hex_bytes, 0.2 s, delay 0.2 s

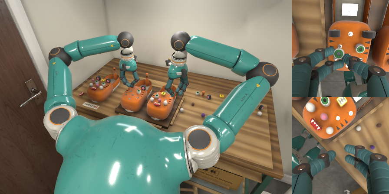R 120 487 640, 0 100 0, 86 0 51, 16, tips 0 -17 145, 12 16 146, -12 16 147. L -98 527 772, 0 100 0, 90 0 -43, 3, tips 0 11 144, 12 -18 148, -12 1 140. Base. Camera 678, -2 62 78, 100 3 0

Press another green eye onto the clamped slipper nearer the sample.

800800800800800800DE68008008008008008008008008006A76938FE800800800FFF80080D80980080E7F6800800800800800800
